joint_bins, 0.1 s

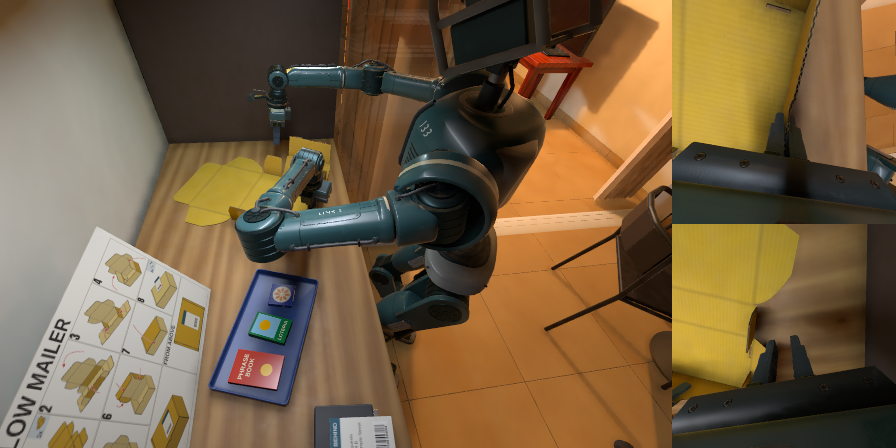R joints 80 21 -79 53 83 -85 -1, 617 -163 105, 4 12 -99, 53 -85 -7, 19. L joints 78 29 -98 110 73 -69 1, 387 27 43, 6 -20 -98, -99 -12 -3, 3. Torso joints 407. Base. Camera 84 661 743, 22 -63 -74, -92 -39 6

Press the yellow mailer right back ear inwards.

130 116 127 114 125 125 141 102 128 128 128 128 128 128 128 8 128 128 128 128
